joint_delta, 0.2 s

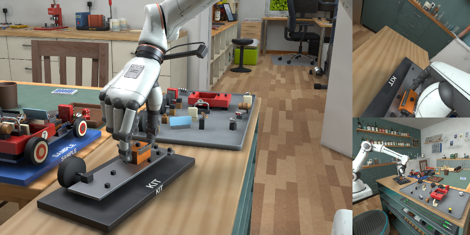R joints 28 30 87 8 91 -148, 592 -148 818, 1 -2 -100, 18 98 -2, 44, tips 21 21 176, 21 111 178, 9 62 105, -14 58 92, -31 57 82. Torso joints 363. Base. Camera 270 585 1137, 29 -91 -30, -95 -31 1

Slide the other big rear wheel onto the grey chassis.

R500493496494512501499t500500500i500500500m500500500r500499501l500500501 B500500500
